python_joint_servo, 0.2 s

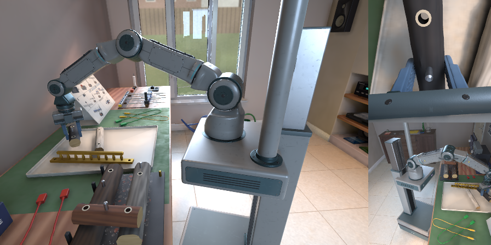R joints 5 62 20 62 -20 59 60, 723 55 60, 0 1 -100, -71 -70 -1, 41. Torso joints 514. Base. Camera 30 674 461, 24 -88 -41, -97 -26 -2
arm.servo_j([0.091, 1.080, 0.349, 1.082, -0.347, 1.032, 1.052])
arm.gripper.move(0.041)
torso.move(0.514)
base.move(0.000, 0.000, 0.000)

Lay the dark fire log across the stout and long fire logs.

arm.servo_j([0.097, 0.951, 0.376, 1.257, -0.352, 0.996, 1.010])
arm.gripper.move(0.001)
